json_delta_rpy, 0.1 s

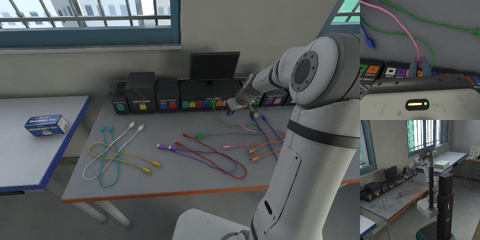R 614 101 75, 27 22 -94, -64 77 0, 10. Base. Head 17 46. Camera 0 174 603, 66 21 -72, 30 -95 0

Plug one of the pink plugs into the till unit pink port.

{"arm": {"position": {"x": 8.5, "y": 0.3, "z": -3.0}, "rotation": {"roll": 0.0, "pitch": 0.1, "yaw": -4.5}, "grip": 0.00}}
